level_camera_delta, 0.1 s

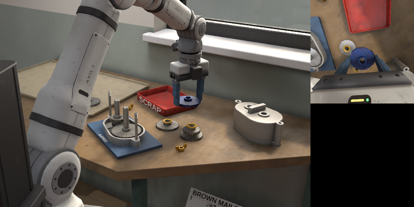R 103 484 1141, 0 100 0, 87 0 50, 74. Camera 573, 0 40 92, 100 0 0

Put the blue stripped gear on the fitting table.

R532525519501500499490
